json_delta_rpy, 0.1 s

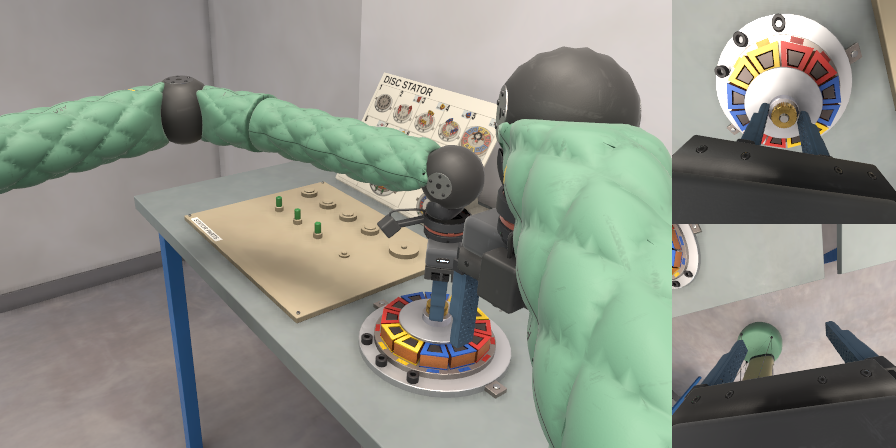R 586 -430 1124, 0 0 -100, 0 -100 0, 110. L 818 -120 929, 0 1 -100, 73 69 0, 41. Camera 245 -657 1437, 52 73 -44, 82 -57 2

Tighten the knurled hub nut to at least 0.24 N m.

{"right": {"position": {"x": 0.0, "y": -0.1, "z": 0.0}}, "left": {"position": {"x": 0.2, "y": 0.3, "z": -0.2}, "rotation": {"roll": 0.2, "pitch": -0.1, "yaw": 11.6}}}
